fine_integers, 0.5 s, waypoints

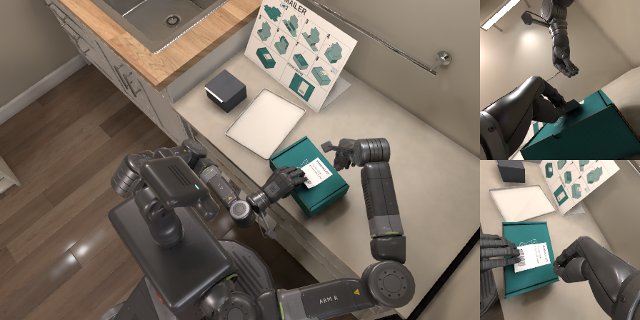R 534 -71 953, -27 -4 -96, 69 69 -22, 0, tips 15 41 124, 21 51 126, 4 50 125, -12 51 122, -28 53 109. L 445 -13 886, 84 -6 -53, -53 3 -85, 0, tips 15 -41 124, 21 -51 125, 5 -53 124, -13 -50 121, -28 -50 109. Base. Camera 65 -318 1979, 22 40 -89, 78 -63 -9
53428,-7053,95277,-11355,-26667,2038,0,1485,4120,12389,2105,5112,12585,439,4968,12472,-1242,5076,12174,-2765,5287,10929,44505,-1330,88574,-15671,16732,-9241,0,1544,-4070,12376,2099,-5147,12548,475,-5306,12371,-1251,-4976,12093,-2762,-4982,10947,0,0,0

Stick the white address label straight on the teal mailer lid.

52567,-3237,91572,-11361,-26669,2077,0,1480,4292,12289,2038,4801,12480,399,4880,12447,-1242,5098,12173,-2767,5360,10928,44558,-1335,88513,-15679,16738,-9230,0,1627,-4733,12129,2042,-4526,12358,480,-4950,12184,-1278,-4913,12149,-2755,-4979,10947,-47,-31,-3
